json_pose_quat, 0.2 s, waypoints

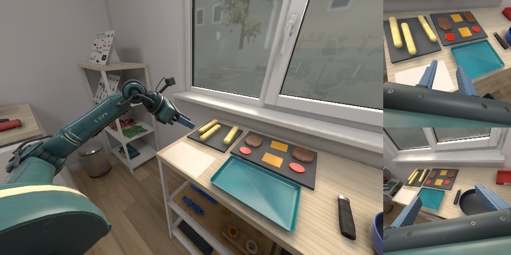R 302 -305 1285, 85 27 -46, 27 -96 -5, 110. L 497 277 1075, 60 -51 -62, -65 -76 0, 40. Base. Head 30 29. Camera 108 45 1301, 76 43 -48, 49 -87 0
{"right": {"position": [0.302, -0.305, 1.285], "rotation": [0.094, -0.847, -0.105, -0.512], "gripper": 0.110}, "left": {"position": [0.497, 0.277, 1.075], "rotation": [0.152, 0.843, -0.312, 0.411], "gripper": 0.040}, "base": [0.000, 0.000, 0.000], "head": [0.515, 0.501]}

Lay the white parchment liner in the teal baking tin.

{"left": {"position": [0.522, 0.292, 1.019], "rotation": [0.091, 0.910, -0.200, 0.352]}, "head": [0.505, 0.501]}
